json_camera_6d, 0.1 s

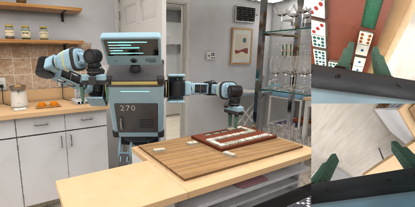R -298 -22 1252, 1 98 18, 100 0 -2, 110. L 466 131 1533, -1 98 18, -48 -16 86, 36. Base. Camera 470, -1 -98 -18
{"right": {"position": [-0.298, -0.022, 1.252], "rotation": [0.022, -0.184, 0.983, 1.000, -0.003, -0.023], "gripper": 0.110}, "left": {"position": [0.466, 0.131, 1.533], "rotation": [-0.875, 0.078, -0.478, -0.484, -0.161, 0.860], "gripper": 0.036}, "base": [0.000, 0.000, 0.000]}

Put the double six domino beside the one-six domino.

{"right": {"position": [-0.298, -0.022, 1.252], "rotation": [0.022, -0.184, 0.983, 1.000, -0.003, -0.023], "gripper": 0.110}, "left": {"position": [0.466, 0.112, 1.529], "rotation": [-0.875, 0.078, -0.478, -0.484, -0.162, 0.860], "gripper": 0.036}, "base": [0.000, 0.000, 0.000]}
